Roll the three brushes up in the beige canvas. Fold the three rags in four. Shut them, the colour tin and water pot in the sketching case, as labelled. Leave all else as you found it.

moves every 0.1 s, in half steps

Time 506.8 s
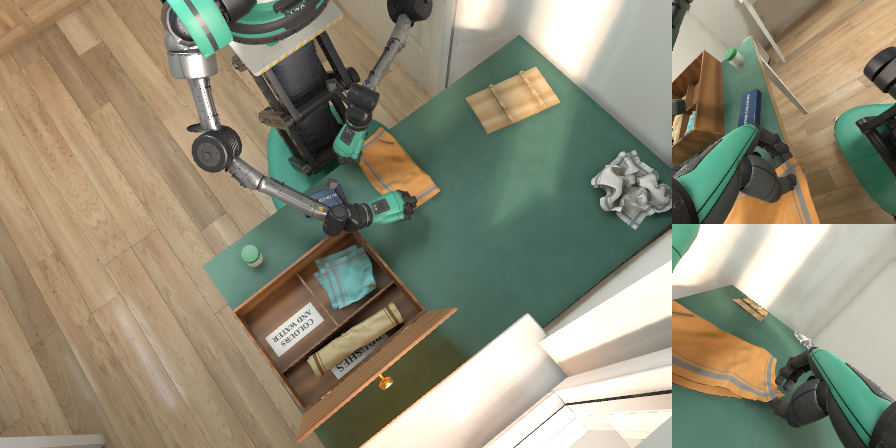C569 R499844382540591515585458533016t515531624i524563625m506562625r490540566l479539559e391788403 L466843426518597518567475569016t515469624i524438625m506437625r490460566l478461560e510801508

R489460493 L486460493
R491450502500502500500m500501500 L494450499500498500500t500501500i500499500m500499500
R489452515502508499500 L504456507494492502500
R481462524500514497500t500499500i500501500m500502500 L512472514485484504500i500498500m500499500
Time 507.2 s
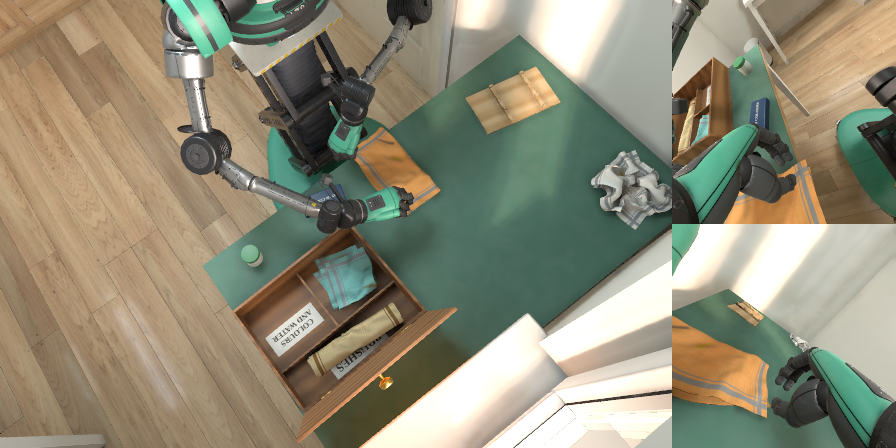C569 R497835382540590514585457531017t515531624i524563625m506563625r490540566l479539559e385785401 L465835426517597517566476571018t515470624i524437625m506437625r490460566l478461560e510801506

R473472533499518496500 L517482520480480507500t500501500i500499500
R471476537501518494500t500498500i500502500 L517484520480480507500t500501500i500498500m500499500
R470482538501520494500 L518486521480480507500t500501500i500499500
R471486537501520494500t500498500i500502500m500501500 L518490521481480505500t500502500i500498500m500498500e501500570
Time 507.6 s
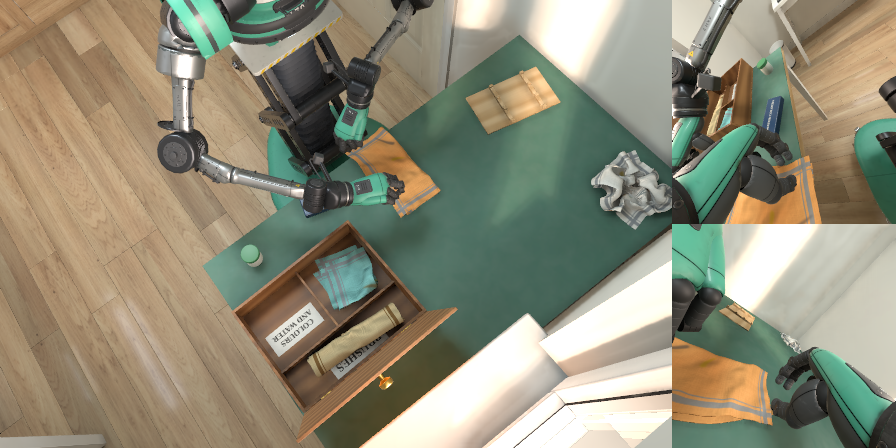C569 R492831388544589509587455521019t515530624i524564625m506564625r490540566l479539559e371783402 L467832429511599506557488581020t515471624i524436625m506436625r490460566l478461560e513801519

R471490540501518494500e445488509 L518492521480480504500i500499500e499498571
R472490542501518494500t500498500i500502500m500502500e449488511 L518492521478480505500t500502500i500498500m500498500e499494571
R471494543502518496500e452494517 L519492523478480505500i500499500
R472494544501518494500t500498500m500502500e455514537 L518494524480482507500t500502500i500499500m500498500
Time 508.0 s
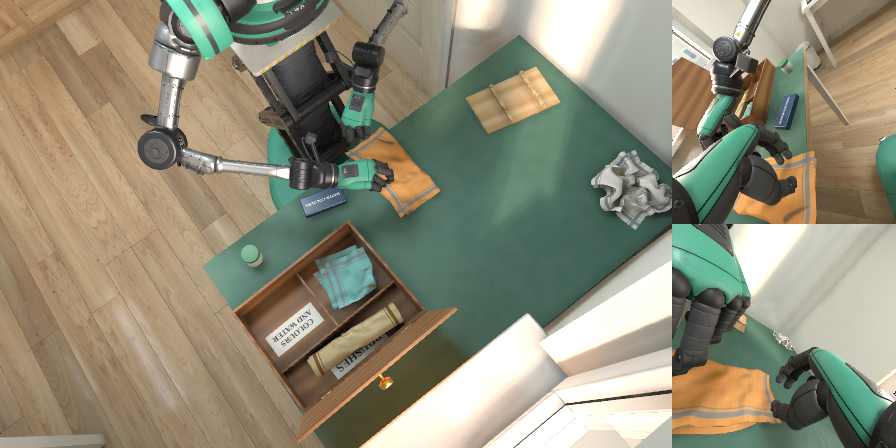C569 R485828397548588502587452507024t515527624i524566625m506566625r490540566l479539559e360781404 L471830433507599491543505590024t515473624i524434625m506434625r490460566l478461560e513800534

R473496546501520494500e459540563 L519494523481482505500i500499500m500499500
R475498545499520496500i500501500m500502500e462554586 L519496523481480505500i500498500m500498500
R472500542499520496500t500499500e468558602 L518498524480480507500m500499500
R474500540499520496500t500498500i500502500m500502500e474556616 L518498524478480505500t501502500m500498500
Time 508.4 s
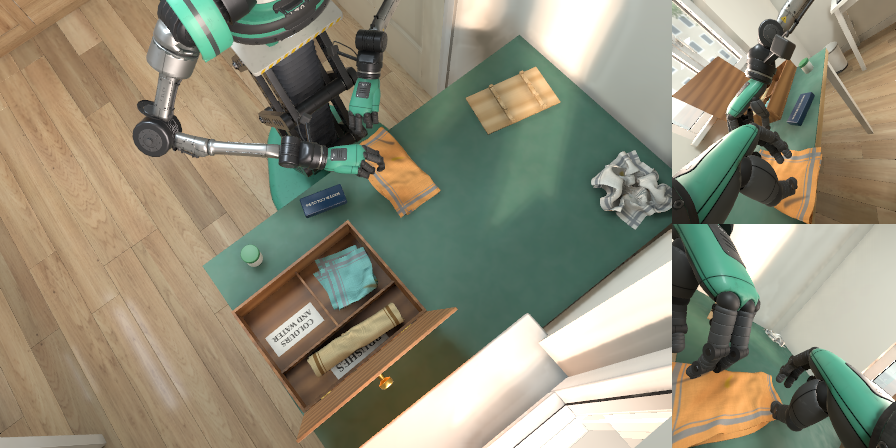C569 R481827405551586496586449497026t515526624i524567625m506568625r490540566l479539559e352790420 L475829437504598480531518593027t514474624i524432625m506432625r490460566l478461560e512796549

R472506542499520496500e479550624 L518500524478480505500i500499500m500499500
R473506543499520496500t500498500i500502500e487540631 L518500524480480504500i500499500m500498500
R475508545500520497500m500501500e492530637 L516502523481480505500t500501500i500499500m500499500
R478508545500520497500t500498500i500502500m500501500e499518639 L518502521480480507500t500501500i500498500m500499500
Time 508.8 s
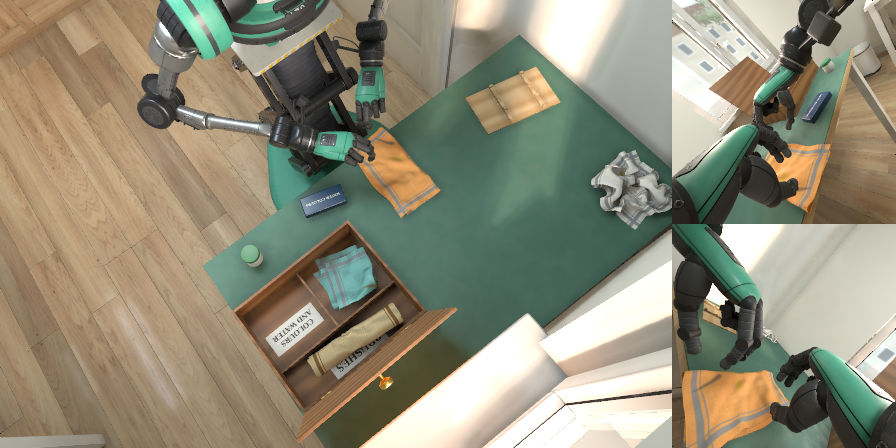C569 R475828414553584488582446484030t515524624i524569625m506569625r490540566l479539559e349799446 L479828441504593464515535593030t515476624i524431625m506430625r490460566l478461560e506791562

R478508545499520496500m500501500e504506640 L519504520480480507500m500499500
R480510545499520496500i500502500m500502500e509494636 L519506520480480504500t500502500i500498500m500498500
R482514547499518496500e512482630 L520512517480480504500
R483512545499518496500t500498500m500502500e516472622 L519512513478480505500t500502500i500499500
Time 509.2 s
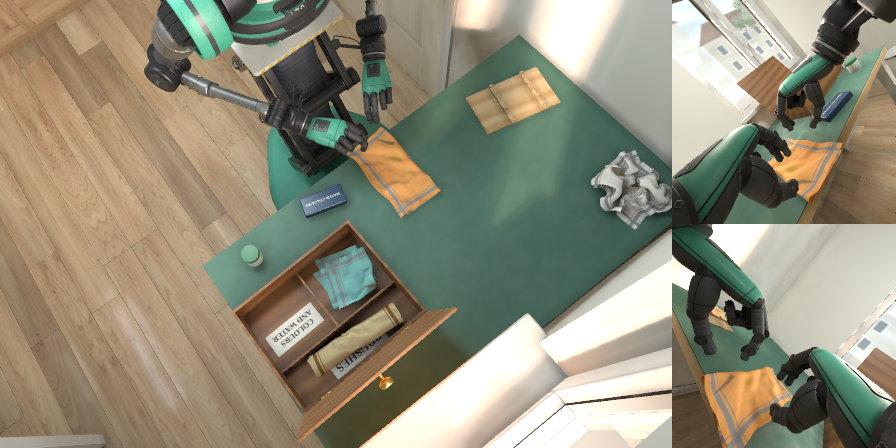C569 R470830424553582480578443473033t515523624i524571625m506571625r490540566l479539559e350798474 L483829445506587452500549587034t515477624i524429625m506428625r490460566l478461560e492787572

R484514547501520494500i500501500e518464612 L514516501480480507500i500499500m500499500
R489516543502518496500e519464594 L509516492481482505500
R493510526500512497500e513476557 L505510491488488502500
R498504510e507490520
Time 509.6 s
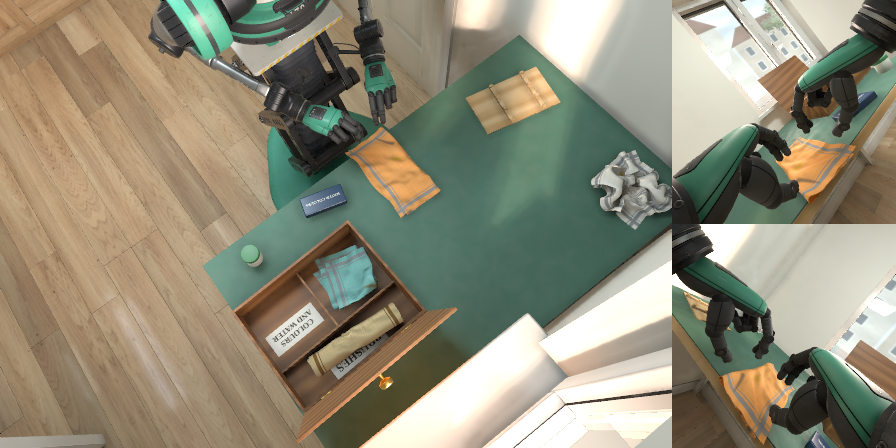C569 R468833431553581473572441464036t515521624i524572625m506572625r490540566l479539559e354791493 L486832444509581442488559580035t515478624i524428625m506428625r490460566l478461560e475789573

Re501498502
hold
hold
hold
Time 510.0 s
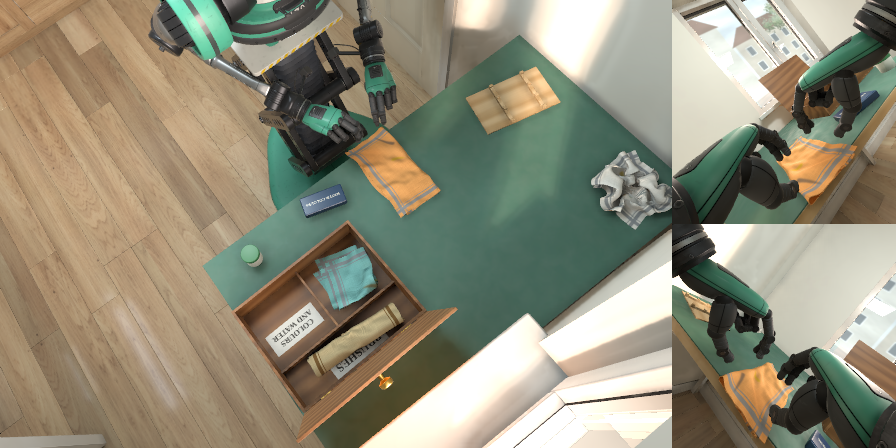C569 R468833432553581473572441463036t515521624i524572625m506572625r490540566l479539559e354791493 L486832444510581442488559580036t515478624i524428625m506428625r490460566l478461560e474789573

R503518503 L493518498
R505534506 L489534496
R505544509 L486544496
R505544509 L488542495
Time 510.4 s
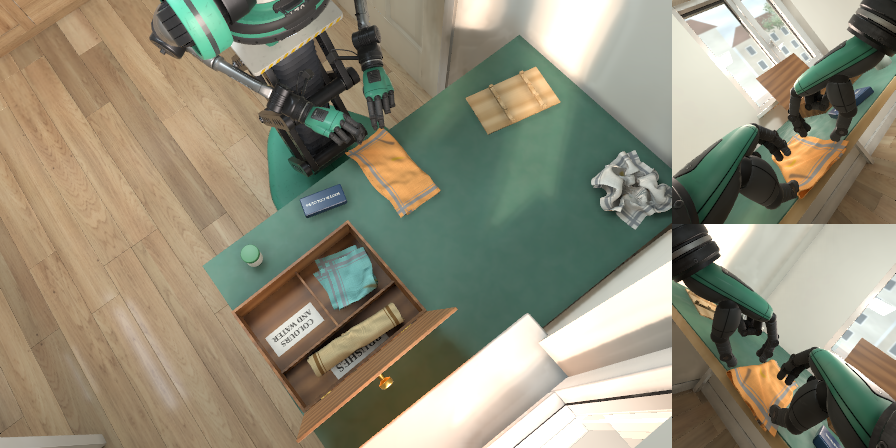C569 R469838433553581473572441463036t515521624i524572625m506572625r490540566l479539559e354792491 L484837443510581442488559580036t515478624i524428625m506428625r490460566l478461560e471790571

R502542506 L493542498
R501542502 L497542500
R500540500 L500542500
R502538499 L502538499
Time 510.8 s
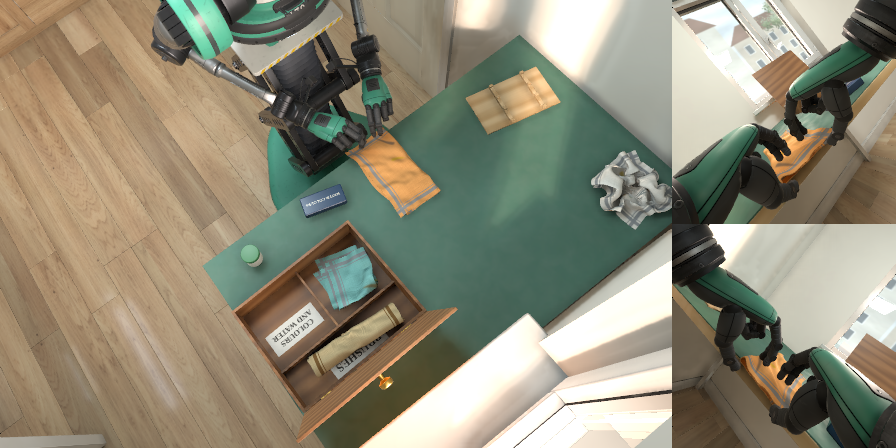C569 R469847433553581473572441463036t515521624i524572625m506572625r490540566l479539559e354795487 L483846443510581442488559580036t515478624i524428625m506428625r490460566l478461560e468792568

R506524492 L506522492
R513508484 L511508485
R515500480 L515500480501500502500
R515498480501500502500t500502500i500498500m500498500e522510505 L516498482t500497500i500503500m500503500
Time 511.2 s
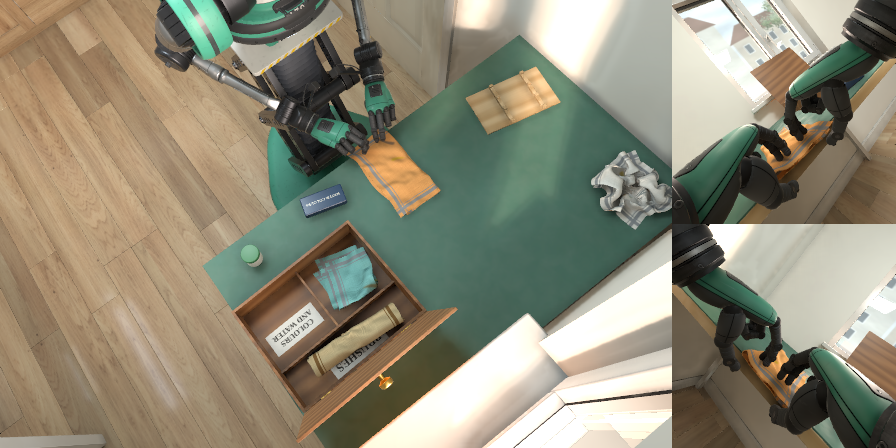C569 R471850431553581473572441463036t515521624i524572625m506572625r490540566l479539559e356797484 L485849440510581442488559580036t515478624i524428625m506428625r490460566l478461560e469795566

R509496489502496506500t501503500i500499500m500499500e526502522 L510496487506502501500t500496500i500502500m500502500
R503492497503494510500t501508499i499497500m500496499r500500498l500501498e528496534 L505494496511506501500t501491498i499504499m500504499r500500498l501500498
R498490501506492513500t500504500i500496500m500496500r499500500l501500500e527492535 L503488500513508503500t500497500i500504500m500504500r499500500l501500500
R497492500506494513500t500503500m500496500r500500501l500500501e524494529 L500490503513506503500t500496499i500502499m500502499r500500499
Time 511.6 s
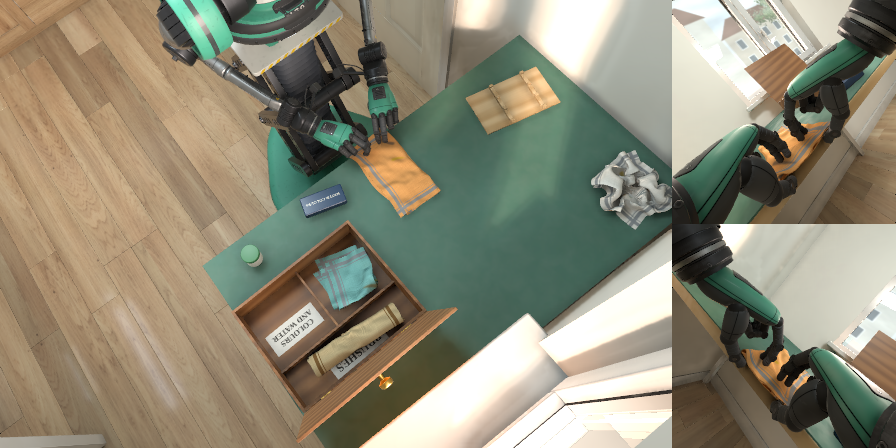C569 R472849430549584477577446465027t515527624i523569625m506569625r490540565l479539558e362797490 L486848439507584447490554584025t516472623i523432625m506431625r490460565l479461559e479796565

R497494500505496509500i500499500m500500501r500500501l500500501 L500494500508504501500t500491498i500505499m500505499r500499498l500499499
Rt501509498i499496499m500496499r500500498l500500499 Lt500502500i500499500m500499500r500500501l500500501
Rt500499500i499500500m500499500r500500499l501500500 L500498500t500497499i500502500m500503499r501500500l500500499
R500500500t500506499i500497500m500496499r500500499l501500499 Lt501492498i499505500m500505499r500500498l500500498
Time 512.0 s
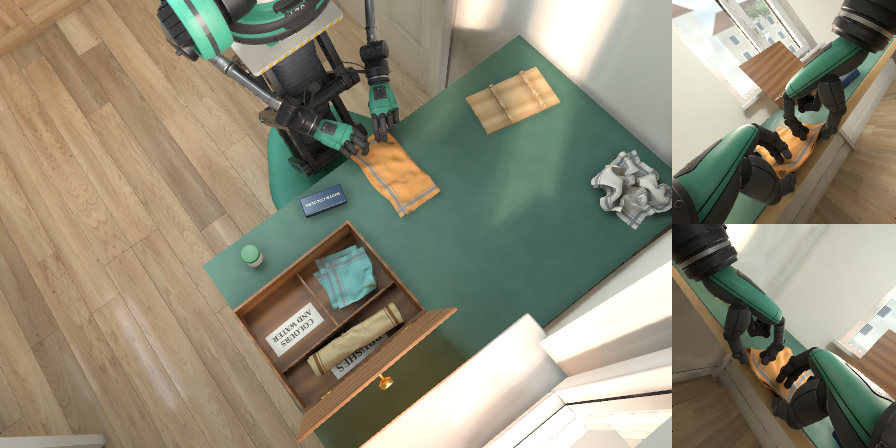C569 R471849430545587480579450465020t516531623i523566625m506566625r490540565l478539559e364797492 L486848439505586450491550586020t516469623i523434624m506434624r490460565l479461559e483795565

Rt499496502i501500501m500501501r500500501l500500501 Lt501487497i499507499m500507498l501500497
Rt500503500i500499500m500498500l500501500 L500500500r500500497
Rt500496501i500501500m500501501r500500501l500500501 Lt499510503i501495501m500495502r500500502l500500502
Rm500501500 L500498497500500500500t498514503r500500502
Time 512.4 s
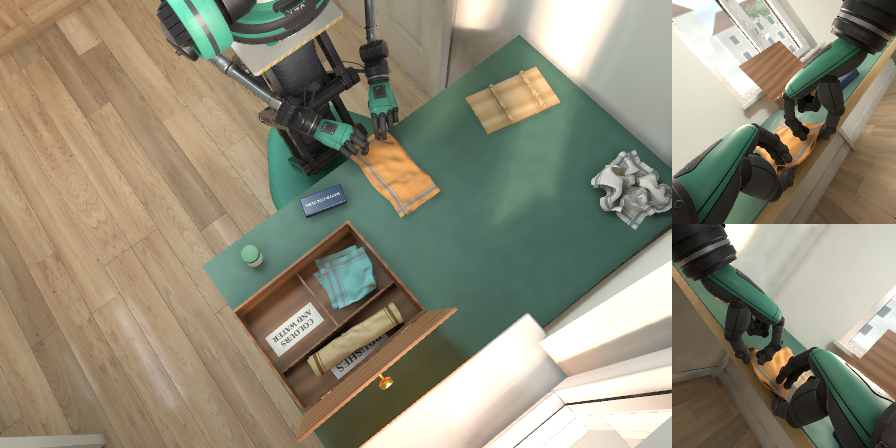C569 R471849430546587480579450465020t515530624i523566625m506565625r490540566l479539559e364797492 L486848439505586450491550586008t516463622i523439624m506439623r490460563l479461557e483795566

Lt498515503
Lt499506501r500500502l500500502
Lt500499500
hold
hold
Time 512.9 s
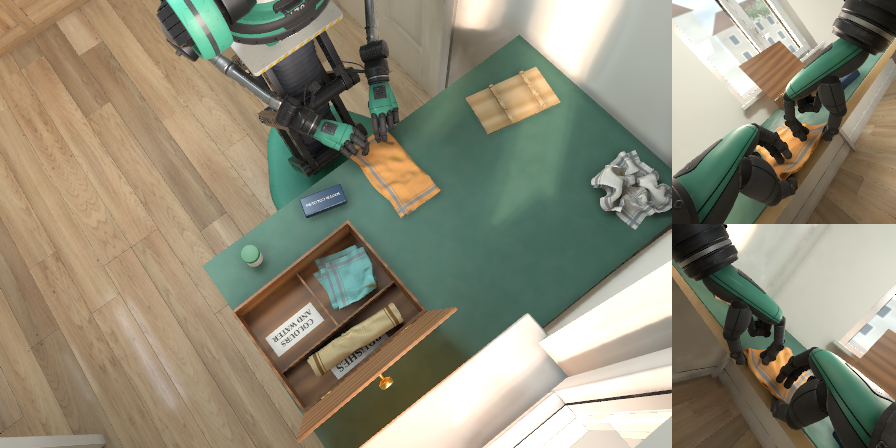C569 R471849430546587480579450465024t515527624i523566625m506566625r490540566l479539560e364797492 L486848439505586450491550586025t515474625i524433625m506433625r490460566l478461560e483795565

Re492502491
Re486504483
R502498499500498503500t500502500i500497500m500498500 L500498500503502500500t500499500
R502496499502496509500t500505499i500499500e508504501 L502496499510504502500t501494499i500502500m500502500r500500499l500500499
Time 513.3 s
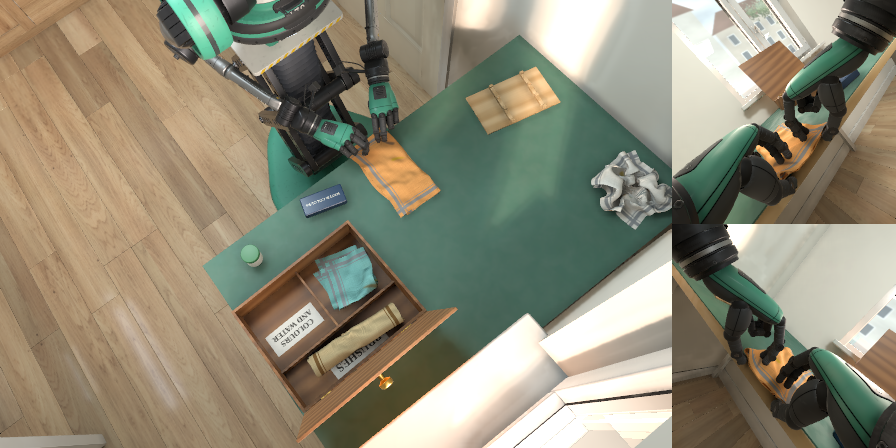C569 R471849430545587480580451465023t515528624i523566625m506566625r490540566l479539560e363797490 L486848439505587451492550586025t515473625i524433625m506433625r490460566l478461560e484795565

R502492499507492515500t500501500m500499500 L503492497517508502500t500498500i500501500m500501500r499500500
R502492499508490519500t500501500i500499500m500499500e521506503 L503492497520510502500t500496500i500504500m500505500
R500492497507490518500t500504499i500498499m500498499r500500499l500500499e520508499 L503492497518510500500t500496500i500504500m500505500l501500500
R502494496506492516500t499500500i500500501m500499500r500501500l501500500e518510493 L502494496517508502500i500504500m500505500
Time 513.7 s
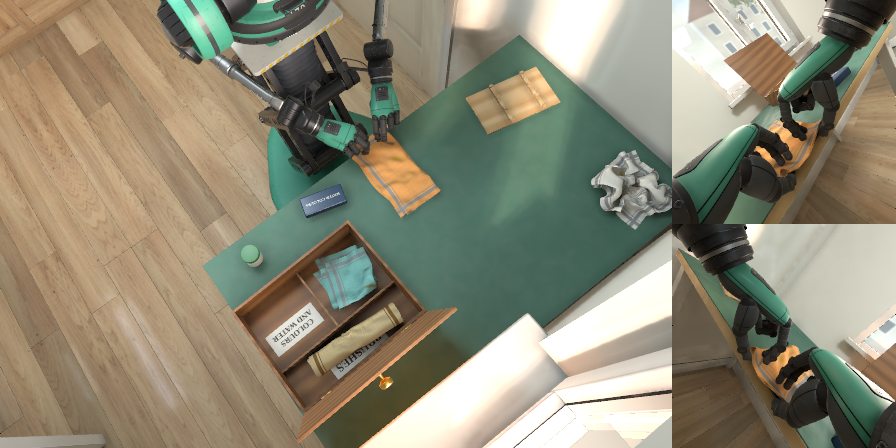C569 R471848430536592487587462469019t515530624i523564625m506564625r490540566l479539560e366798491 L486847439502592461497539592016t515469624i524437625m506438625r490460566l478461559e497794562

R501496494504494515500t500503500i500496500m500496500r500500501 L502494496516506500500t500496500i500505500m500505500r501500500
R501496494504494515500t500502501r500500501 L505494496516506500500t500496500i500505500m500505500
R502496496505494512500i500494500m500496501 L504498499514508501500t500496500i500505500m500505500
Rt500504500i500495500m500496500 L503498497508506501500t500496500i500505500m500505500
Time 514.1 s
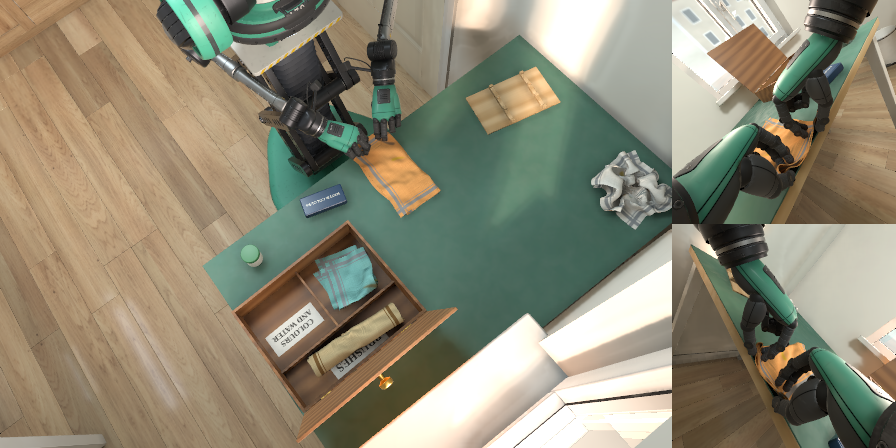C569 R471847429527596492592472471012t515533625i524560625m506560625r490540566l479539560e371800489 L487846439500596472501528596006t515464624i524442625m506443625r490460566l479461559e506794558

Rt500505500i500495500m500495500 L502498499506504501500t500496500i500505500m500505500
Rt500505500i500494500m500494500 L502498499506502501500t500496500i500505500m500505500
Rt500504500i500495500m500495500 Lt500494500i500506500m500506500
Rt500505500i500495500m500495500 Lt500492499i499507499m500507499
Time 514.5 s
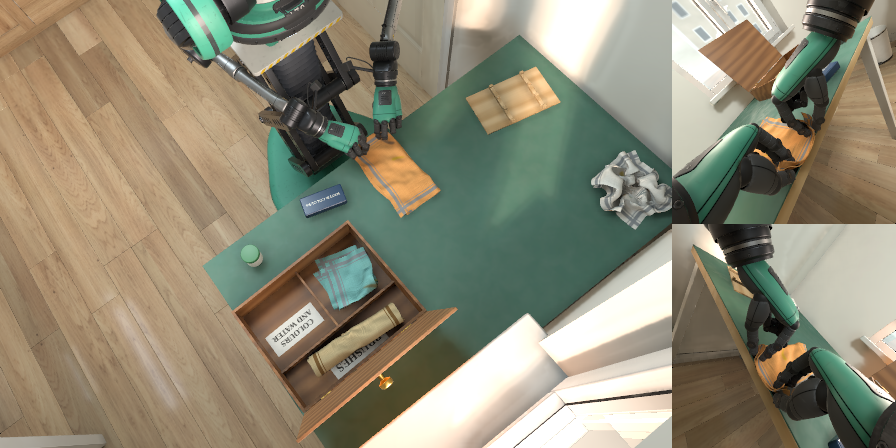C569 R471847429527596492592472472001t515538625i524554626m506554626r490540566l479539560e371801489 L487846439499597475503525597002t516463626i525446626m507447627r491460566l479461559e509793556

Rt500505500i500494500m500494500 Lt500495498m500505498
Rt500507500i500493499 Lt500486495i498507497m499507496r500500499
Rt500508499m500494499 Lt501477492i497510496m498511494r500500497l500500497
Rt500511497i498494498m500495497r500500499l500500499 Lt502471490i496512495m498513493
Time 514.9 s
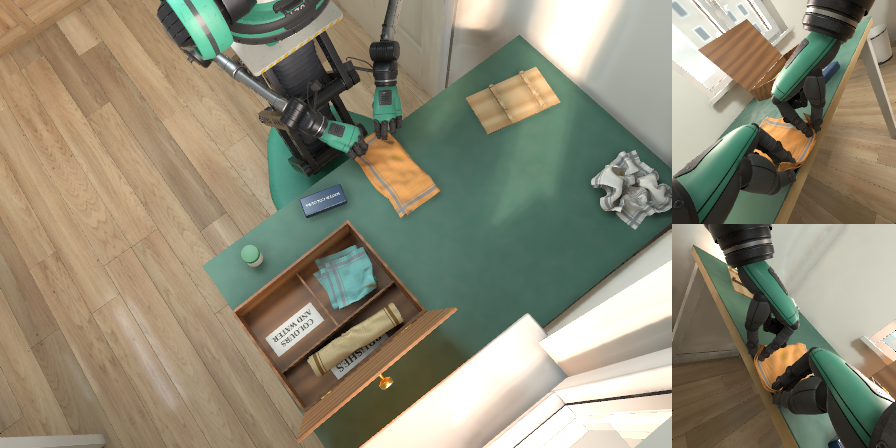C569 R471847429527596492592472472000t516538626i525551626m507552627r490540566l479539560e371801489 L487846439499597475503525597001t516464626i525448626m507448627r491460565l479461559e509793556

Rt501519493i496491497m499490495r500500497l500500498 Lt502472490i496513495r500500497
Rt502526489i495487495m498487492l500500497 Lr499500497l501499498
Rr500500497 Ll501499498
Rr500500497l501500497 Lr500500497l501499498
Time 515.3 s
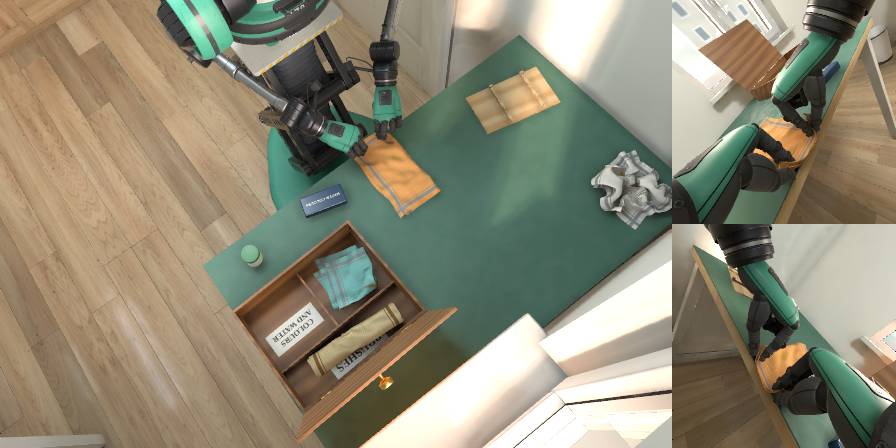C569 R471847429527596492592472472000t515540626i524551626m504550626r490540564l479539557e371801489 L487846439499597475503525597000t516462626i525447627m509448627r490460562l479460556e509793556

Rr500500497 Lr500499497l500500498
Rr500500497l501501498 Ll500500498
Rm503491495r500500497l500500498 Lr500499497l500500498
Rl500500498 Ll500499498
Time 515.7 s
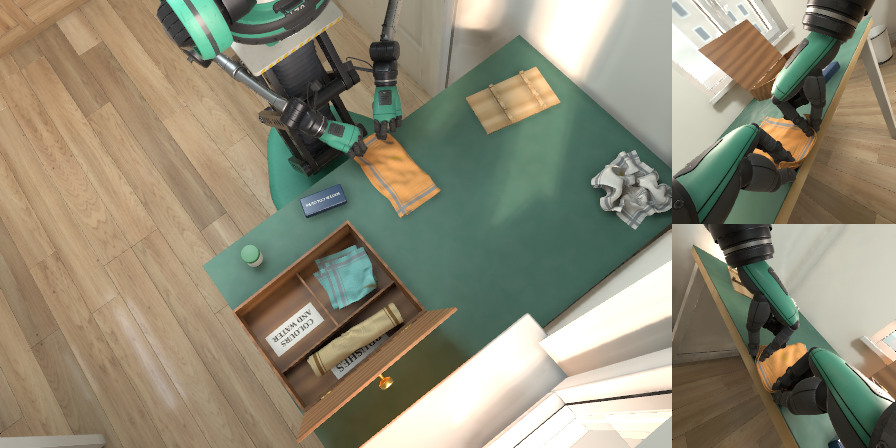C569 R471847429527596492592472472000t516540625i524551626m504549625r490540560l479540554e371801489 L487846439499597475503525597000t516462626i525447627m509448627r490459558l479460553e509793556

Rr500501497l500500498 Lr500499498
Rl500501498 L500498500l500499499
L502488499r499499499l500499499
Rr499501499l500501499 L502478499r499499499
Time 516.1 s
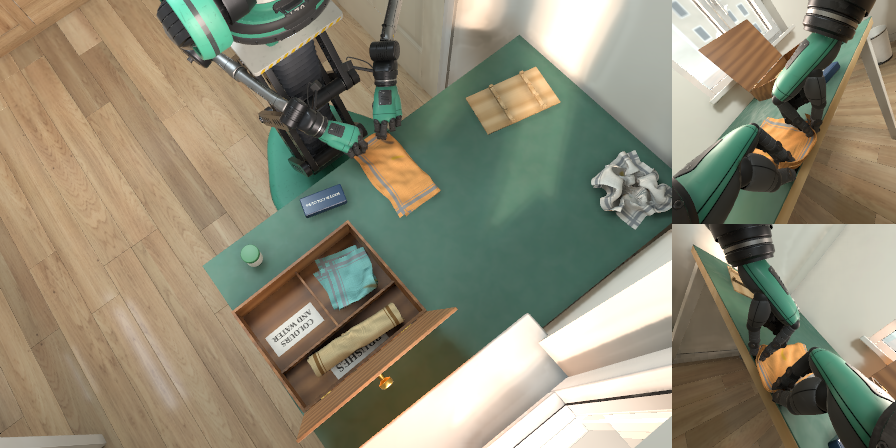C569 R471847429527596492592472472000t517540625i525551626m508549626r491541557l479540552e371801489 L487845439499597475503525597000t516462626i525447627m509448627r490458556l478458551e509793556

Rl500501499 L502482499
Rr499501499
Rr500501499l500501499 Lr500499500
Rr500502499
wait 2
R499500498
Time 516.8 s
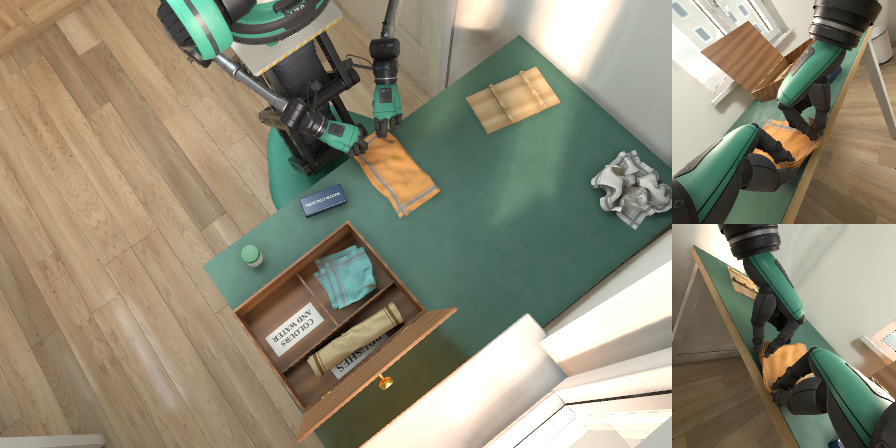C569 R471847429527596492592472472000t517540625i525551626m508549626r490543556l478542551e371801489 L487843439499597475503525597000t516462626i525447627m509448627r490457556l478458551e510793556

hold
hold
R499498498500498500500 L502498499
R501486494498494494500 L503490495502502499500
R502474490497490487500 L506482492
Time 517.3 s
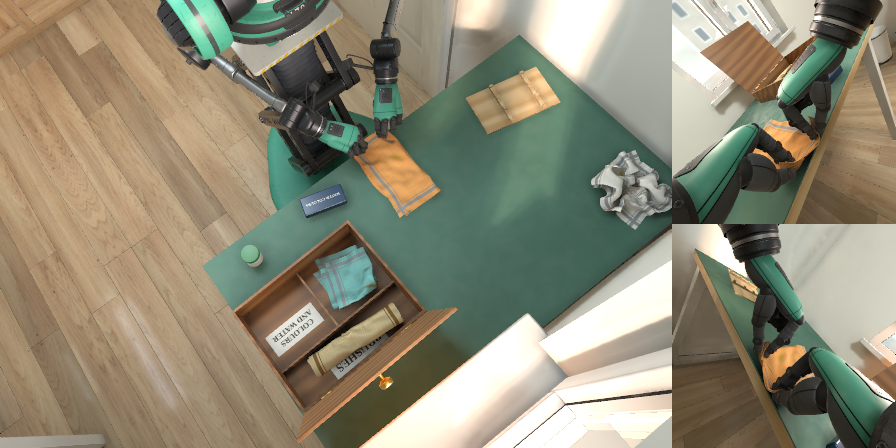C569 R472845428530595492592469474000t517540625i525551626m508549626r490543556l478542551e370801488 L488842438499597476504524597000t516462626i525447627m509448627r490457556l478458551e510793555

R504466489496488483500 L507478489
R504464489496488483500 L508478488
R508466488 L510474487
R511468485499498496500 L511470485
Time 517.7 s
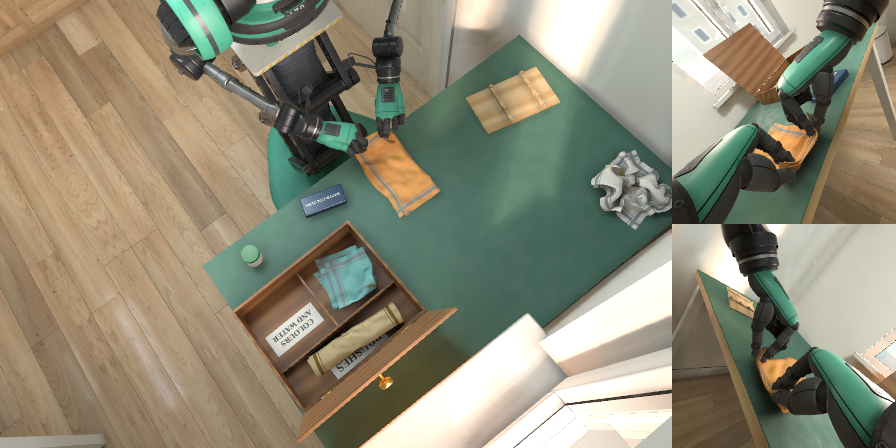C569 R473838426539592492590461481000t517540626i524551626m508549626r490543556l478542551e365802481 L489837435500597476504524597000t516462626i525447627m509448627r490457556l478458551e513793553

R514470486e514510488 L511468485
R513470487 L511470485
R511468485 L511470485
R512470483 L512470483
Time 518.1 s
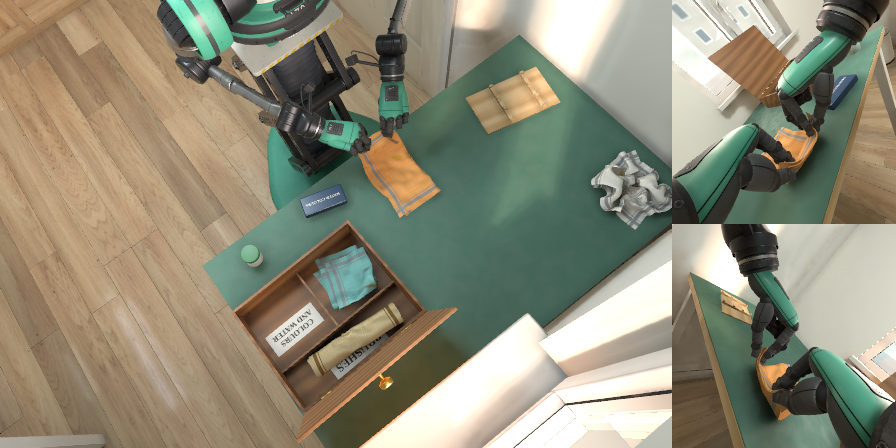C569 R476832422539592492590460481000t517540626i524551626m508549626r490543556l478542551e368804479 L492831433499597476504524597000t516462626i525447627m509448627r490457556l478458551e516793550

R516476479501500502500 L515476477501500502500
R522482474 L521482472
R524486470503500503500e526516460 L524486470
R524488470503502503500e515516446 L524486470501500502500
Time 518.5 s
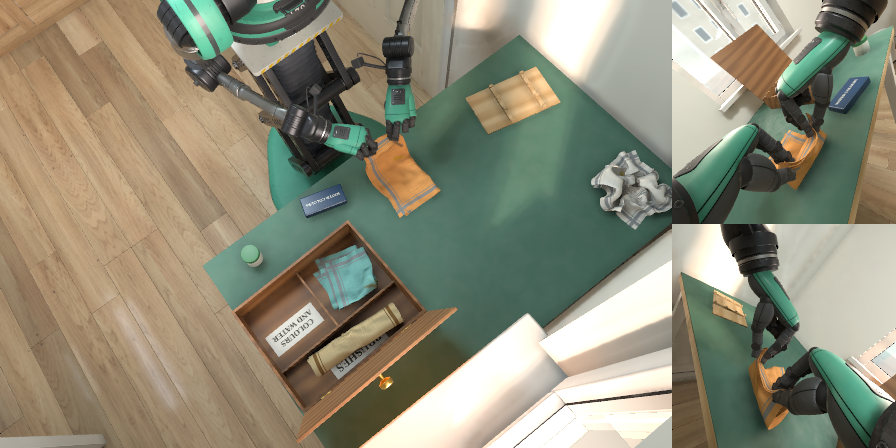C569 R480828417537593493590462480000t517540626i524551626m508549626r490543556l478542551e374807474 L496827427499597477504523597000t516462626i525447627m509448627r490457556l478458551e518793544

R523486468e519514451 L521486469
R523486468501502502500e529512463 L521486469
R524484470503502503500 L521486469500498503500
R525488471503500503500 L524488470
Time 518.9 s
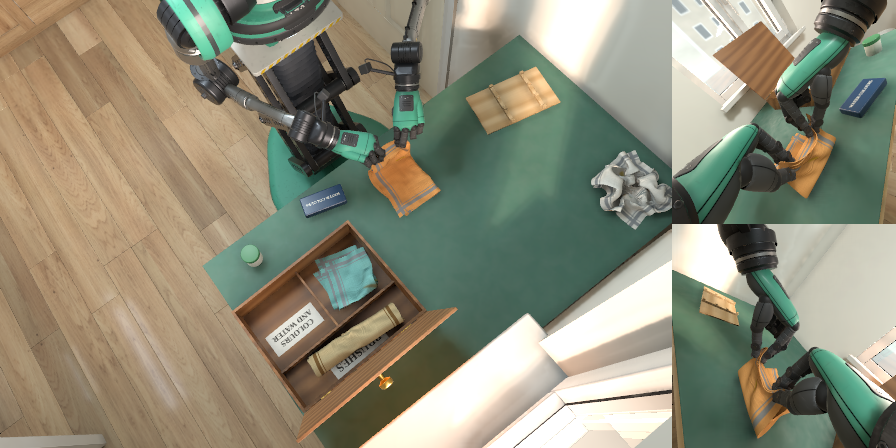C569 R484826411536593494591464479000t517540625i524551626m508549626r490543556l478542551e380810465 L500825421498597477503523597000t516462626i525447627m509448627r490457556l478458551e521794538

R529498466507500505500e533506449 L527498464502500506500
R531508459512502508500e530504430 L532508460506500508500
R531512453513502510500e538500430 L534512456506500510500
R532512455513502510500e538496430 L534512456507500512500
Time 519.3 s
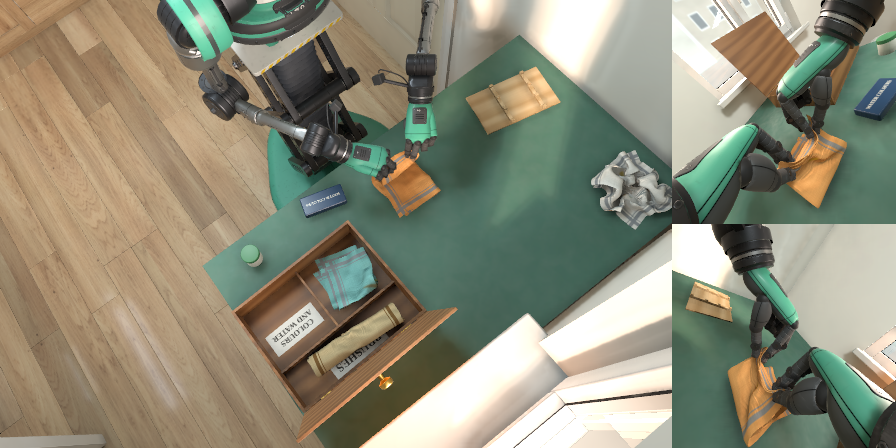C569 R491828402530595501593471476000t517540625i524551626m508549626r490543556l478542551e387811453 L506826412491598481502519598000t516462626i525447627m509448627r490457556l478458551e523794530

R534510456513502510500e535492429 L535512458507500512500
R532512457516502510500e537488432 L532514460507500512500
R528518461516500510500e534486438 L527518464507502515500
R523524468519500510500e527482439 L524524470508502516500
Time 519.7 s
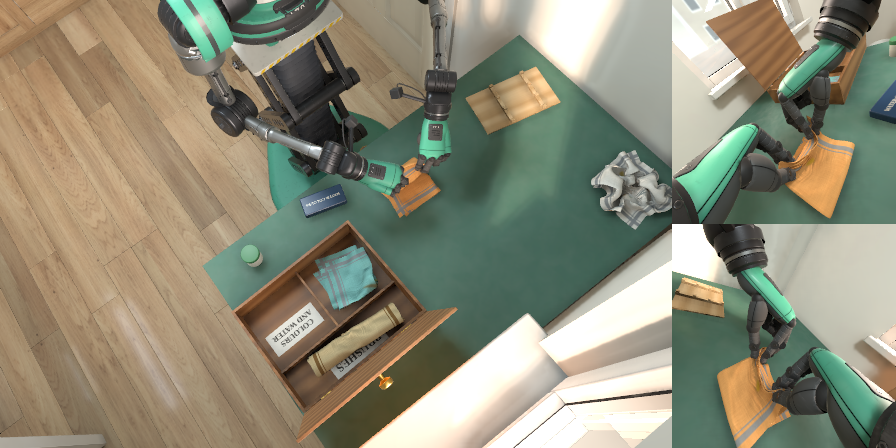C569 R497831395523597512594481472000t517540625i525551626m508549626r490543556l478542551e394808439 L512830404482597488502513599000t516462626i525447627m509448627r490457556l478458551e524793520

R520528471520500512500e529482447 L522528474510502515500
R520528471522500510500 L522530474510500515500
R521528472520500509500 L519530473511500517500
R521526472519498510500e535474458 L521528475511502517500
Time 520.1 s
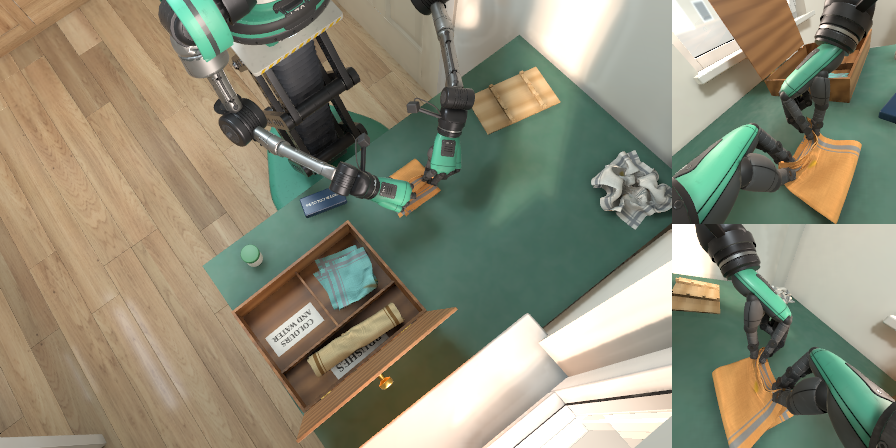C569 R501837389515595527595493471000t517540625i525551626m508550626r490543556l478542551e401804430 L516836399470595496501505600000t516462626i525447627m509448627r490457556l478458551e524793510

R516526479515498508500e524476460 L517526480509502514500
R510524484511500504500e513480468 L513524487505500509500
R507522489510500502500e513488481 L508522491504500507500
R507520489507500502500 L508520491504502507500
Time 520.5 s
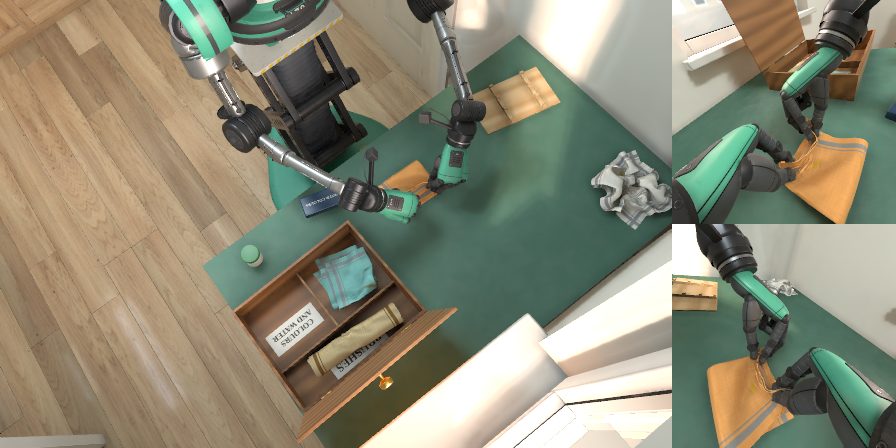C569 R503842386511593535596499471000t517540625i525551626m508550626r490543556l478542551e406800423 L518841396463593500502501600000t516462626i525447626m509448627r490457556l478458551e523792504

R507522489508498504500 L508522491504502507500
R509520489507498502500 L509520489505500506500
R505514493 L505514493
hold
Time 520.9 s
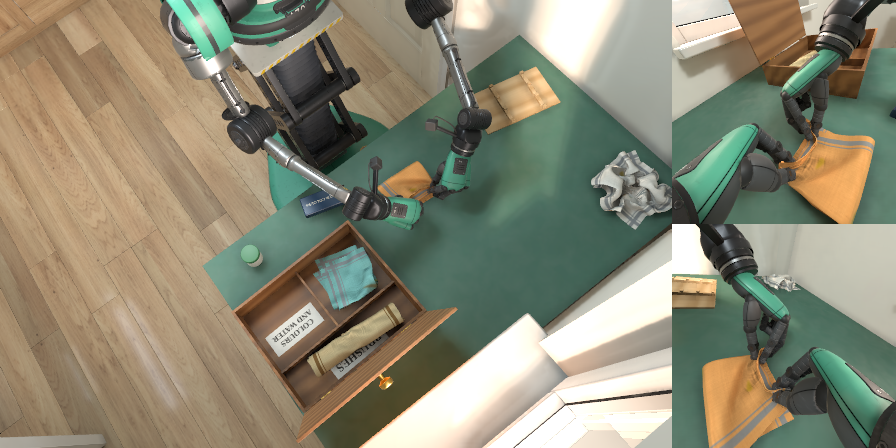C569 R504846384510592539596501472000t517540625i525551626m508550626r490543556l478542551e409798421 L520845395460592503503498600000t516462626i525447626m509448627r490457556l478458551e522791499

R498498501500500500500
L498498501
R500500500
hold
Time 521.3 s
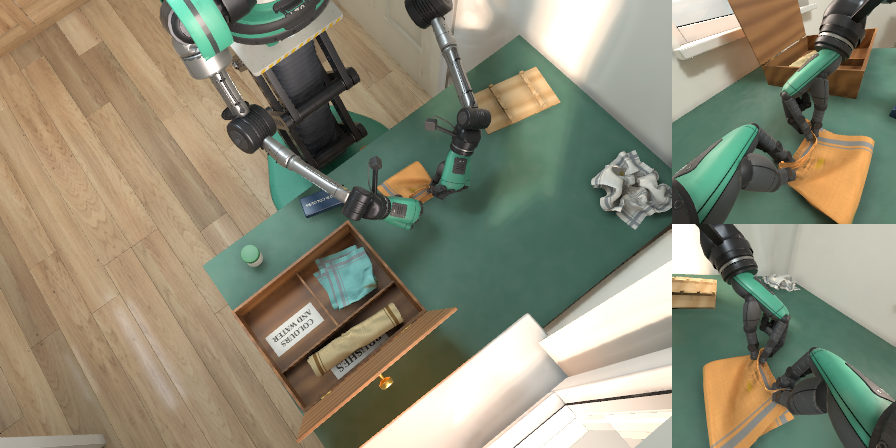C569 R504846385510592539596502472000t517540625i525551626m508550626r490543556l478542551e409798421 L519844395460592503503498600000t516462626i525447626m509448627r490457556l478458551e522791499

Lm496513493
Rt499516493i498493497m498495495r500499502l500499501 Lt500481493i497509497m497508495r500501502l500501501
Rt498502497i500505500m499505498r500499504l501499503 Lt499495497i499498499m498498497r500501503l501502505
Rt498492499i500510500m499512500r500497507l501498507 Lt499505499i499492500m500490499r500502508l501503506
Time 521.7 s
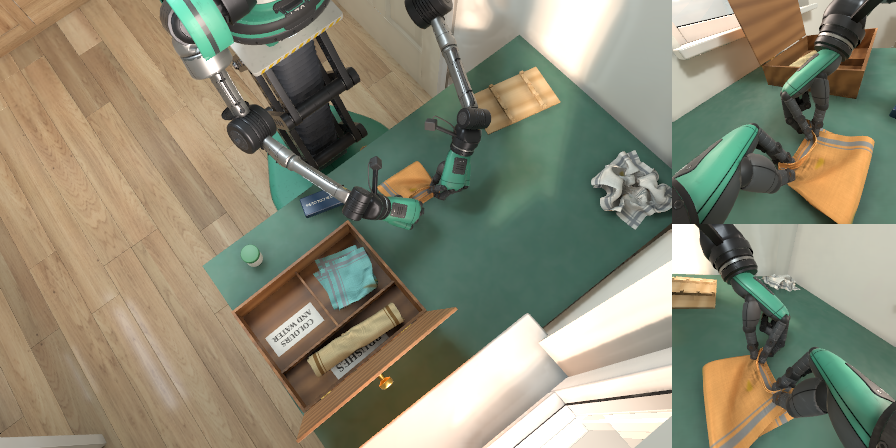C569 R504846385510592539596501472000t517539625i525551626m507550625r490542558l478541552e409798421 L519844395460592503503498600001t515463626i524447626m507447626r490458558l478459552e522791499

Rt498492499i500513500m499513500r500498508l501499505 Lt500507499i500489500m499490499r500501505l501502507
Rt499491500i499512499m499510501l500499503 Lt500508499i500490499m499491500
Rt500496500i499505499m499504500r500500502l500500502 Lt500504500i500494499m500497500r500500502l500500502
Rt500499500m500500501r500500502 Li500499499r500500502l500500501
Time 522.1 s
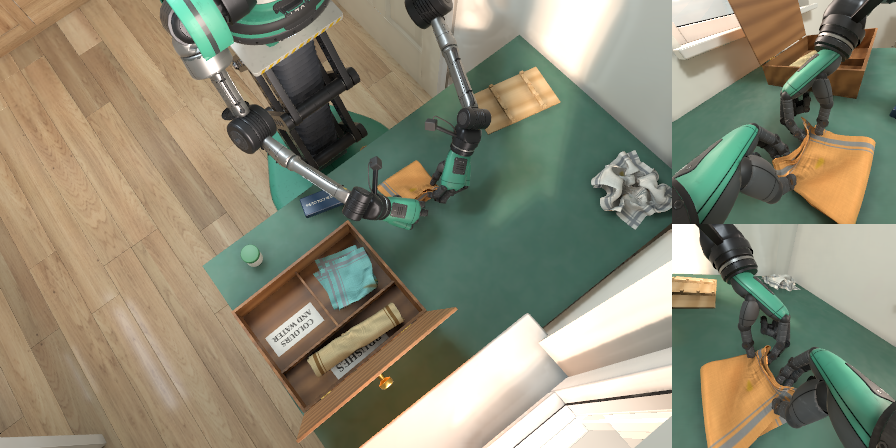C569 R504846385510592539596502472017t515531624i523563625m506563625r490540565l479540558e409798421 L520844395460592503503498600018t515469625i523437626m506437626r490459564l478461559e522791499

Rm500499500r500500501l500500502 Lr500500502
Li500501500m500501500
Lr500501501
Rl501500501
R502498499 L502500499r500501501
R505498491 L508498491
R510496481 L516496484
